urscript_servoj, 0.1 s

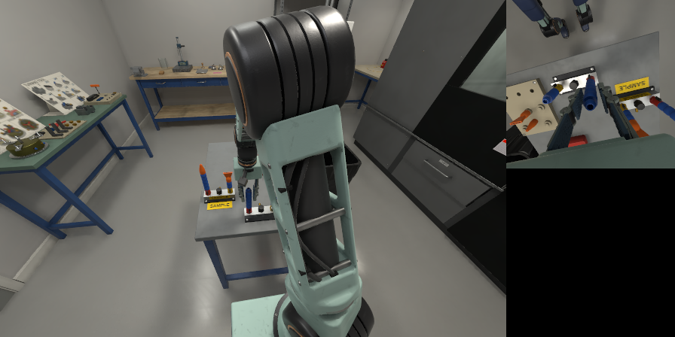R joints -34 21 -26 116 12 46 2, 443 82 119, 0 -1 -100, 2 100 -1, 36. Torso joints 399. Base. Camera 3 124 663, 74 -10 -67, -14 -99 0
servoj([-0.5865, 0.3668, -0.4523, 2.0229, 0.2108, 0.7993, 0.0314])
rq_move(189)
set_torso([0.399])
set_base([0.000, 0.000, 0.0000])

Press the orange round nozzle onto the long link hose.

servoj([-0.6001, 0.3225, -0.4650, 2.0034, 0.1801, 0.8576, 0.0562])
set_base([0.000, 0.000, 0.0002])
